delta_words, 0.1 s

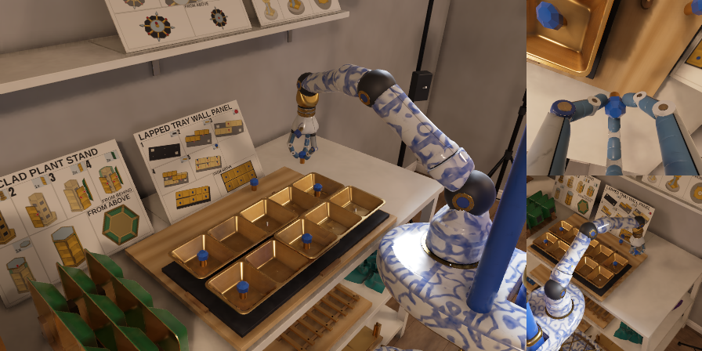R 145 688 1340, -1 100 1, -63 -1 77, 25, tips 0 -19 146, 18 11 147, -18 10 146. Base. Camera 810, 0 50 87, 100 -1 0

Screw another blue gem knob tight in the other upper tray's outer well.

R right 13 up 16 near 22 ccw 18 close 15t500511495i486491492m514492493 B500500500
